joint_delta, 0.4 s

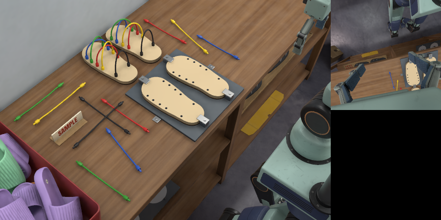R joints 8 -8 -44 124 -6 62 -49, 213 -268 272, 0 0 -100, 0 100 0, 138. Torso joints 354. Base. Camera -46 761 1191, 38 -46 -80, -77 -63 0

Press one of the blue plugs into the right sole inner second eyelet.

R496519500494514491499460 B500500500
